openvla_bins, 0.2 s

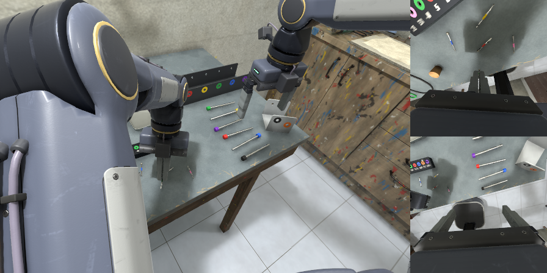R 139 -68 542, -14 69 72, 91 -20 36, 110. L -109 99 577, -14 90 42, 99 11 8, 2. Camera 554, 14 -68 -72

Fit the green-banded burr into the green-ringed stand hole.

128 128 128 128 128 128 255 120 117 128 155 131 130 1
